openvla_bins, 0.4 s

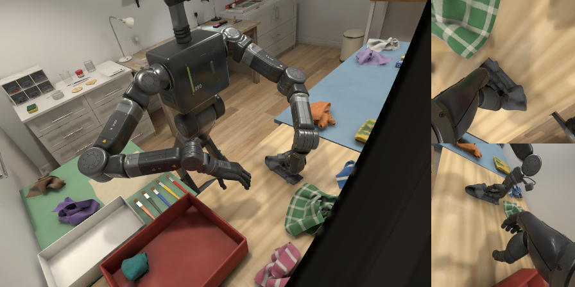R 68 148 906, 22 74 63, 97 -26 -4, 59, tips 15 10 124, 21 84 125, 4 84 125, -13 85 122, -27 87 110. L 278 86 1050, -33 0 94, -42 -90 -15, 0, tips 16 -41 123, 21 -56 125, 4 -56 125, -13 -52 122, -28 -54 109. Base. Camera 1619, -17 -75 -64

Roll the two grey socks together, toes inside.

128 128 128 128 128 128 157 128 128 128 128 128 128 128 128 128 128 128 128 128 128 128 130 129 127 115 135 123 56 128 142 131 129 119 129 128 121 129 128 120 128 128 120 128 128 128 128
